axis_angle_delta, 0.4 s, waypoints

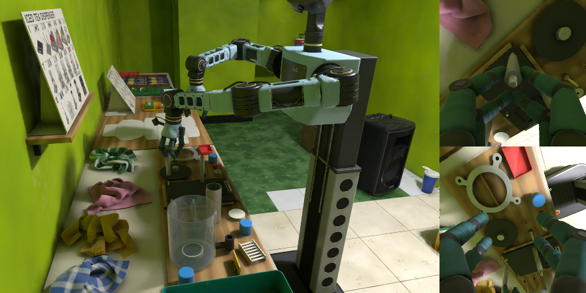R 414 -324 1023, 0 0 -100, -90 43 0, 59, tips 19 -38 131, 19 38 131, -19 38 131, -19 -38 131. L 551 -72 949, 8 -6 -100, -65 -76 -1, 12, tips 19 15 130, 19 -14 130, -19 -6 128, -19 5 128. Base. Camera 640 1082 1484, -21 -89 -40, -97 23 2

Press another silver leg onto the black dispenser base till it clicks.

right position: 0.0 0.0 0.0; gripper: 6.0; thumb: 0.0 0.0 0.0; index: 0.0 0.0 0.0; middle: 0.0 0.0 0.0; ring: 0.0 0.0 0.0
left position: 0.1 0.0 -1.8; rotation: -0.75 -0.66 0.01 0.7; gripper: 0.0; thumb: 0.0 -0.9 -0.3; index: 0.0 1.6 -0.7; middle: 0.0 1.0 -0.5; ring: 0.0 -0.9 -0.5
base: 0.0 0.0 0.0
